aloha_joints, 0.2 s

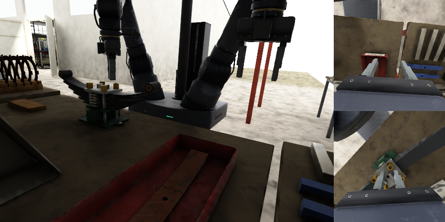R joints -32 23 -3 100 -17 68 73, 400 -61 169, 0 0 -100, 58 82 0, 25. L joints 31 7 13 88 -21 79 -14, 392 415 222, 0 0 -100, -1 100 0, 66. Torso joints 443. Base. Camera 914 484 258, -82 -49 -28, -53 85 5
[0.534, 0.118, 0.229, 1.541, -0.365, 1.387, -0.250, 0.60, -0.566, 0.402, -0.046, 1.752, -0.303, 1.184, 1.280, 0.23, 0.443, 0.000, 0.000, 0.000]

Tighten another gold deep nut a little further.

[0.534, 0.118, 0.229, 1.541, -0.365, 1.387, -0.250, 0.60, -0.559, 0.411, -0.001, 1.774, -0.319, 1.168, 1.119, 0.22, 0.443, 0.000, 0.000, 0.000]
